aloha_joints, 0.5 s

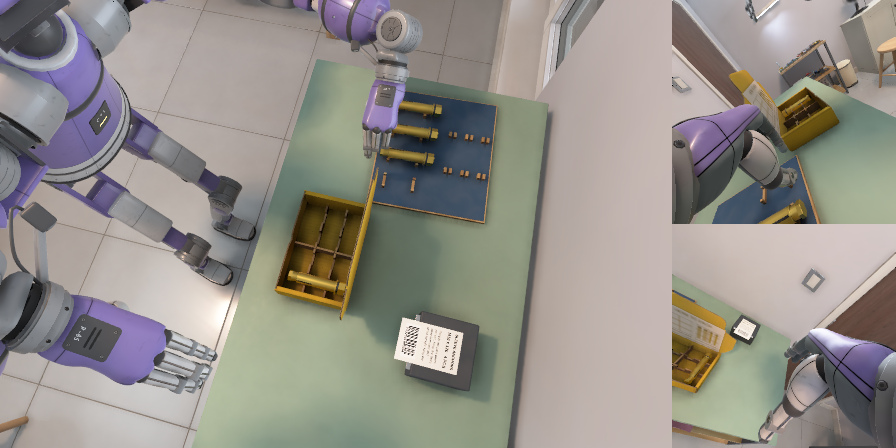R joints 103 66 -30 122 79 -109 44, 435 -283 376, 0 0 -100, 100 0 0, 96, tips 15 -12 123, 21 106 124, 4 106 125, -13 107 122. L joints 65 48 -32 85 104 -74 -65, 517 201 96, 5 -28 -96, -18 94 -28, 16, tips 15 -25 124, 15 -68 125, 6 -44 74, -10 -40 66. Torso joints 419. Base. Camera 652 -227 912, -15 28 -95, 91 40 -3
[1.127, 0.843, -0.553, 1.484, 1.821, -1.295, -1.140, 0.16, 0.015, -0.025, 0.124, 0.015, -0.068, 0.125, 0.006, -0.044, 0.074, -0.010, -0.040, 0.066, 1.790, 1.147, -0.528, 2.136, 1.383, -1.895, 0.776, 1.00, 0.015, -0.012, 0.123, 0.021, 0.106, 0.124, 0.004, 0.106, 0.125, -0.013, 0.107, 0.122, 0.419, 0.000, 0.000, 0.000]

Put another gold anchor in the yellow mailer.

[1.445, 0.656, -0.715, 1.011, 1.590, -1.453, -1.256, 0.16, 0.015, -0.025, 0.124, 0.015, -0.068, 0.125, 0.006, -0.044, 0.075, -0.010, -0.040, 0.065, 1.790, 1.147, -0.528, 2.137, 1.384, -1.896, 0.777, 1.00, 0.015, -0.012, 0.123, 0.021, 0.106, 0.124, 0.004, 0.106, 0.125, -0.013, 0.107, 0.122, 0.419, 0.000, 0.000, 0.000]
